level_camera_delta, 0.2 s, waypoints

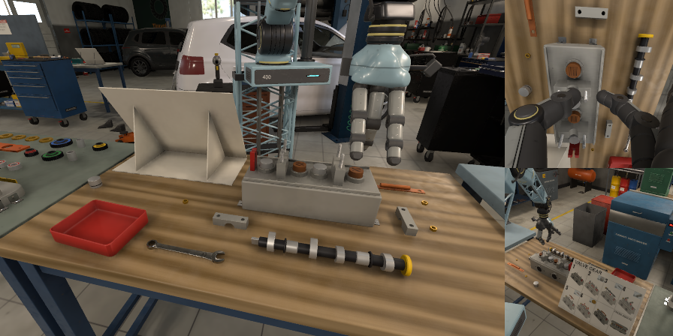R 233 184 488, -1 100 -1, -23 -1 -97, 22, tips 0 -24 176, 30 118 163, 0 21 178, -30 124 157. Base. Camera 394, 0 47 88, 100 0 0

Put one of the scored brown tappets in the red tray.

R511507517501500500499t500500500i500505496m500500500r500500500 B500500500
